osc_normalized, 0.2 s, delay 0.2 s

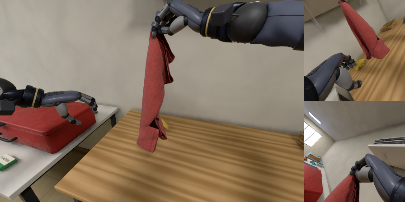R 556 -38 570, 55 67 -50, 33 38 86, 0, tips 13 60 116, 22 45 121, 3 62 128, -13 50 122, -27 53 109. L 541 215 303, 24 -36 -90, -52 73 -44, 50, tips 15 -15 124, 21 -79 125, 4 -79 125, -13 -80 122, -28 -82 109. Base. Head -3 24. Camera 143 -5 536, 91 -5 -41, -5 -100 0

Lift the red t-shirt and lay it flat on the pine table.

[0.033, -0.018, -0.006, -0.018, 0.029, -0.176, 1.00, 0.000, 0.000, 0.000, 0.000, 0.000, 0.000, 0.000, 0.000, 0.000, 0.000, 0.000, 0.000, 0.000, 0.000, 0.000, 0.010, -0.038, 0.020, -0.176, 0.025, 0.095, -0.03, 0.000, 0.000, 0.000, 0.000, 0.000, 0.000, 0.000, 0.000, 0.000, 0.000, 0.000, 0.000, 0.000, 0.000, 0.000, 0.000, 0.000, 0.000, 0.000, 0.000]
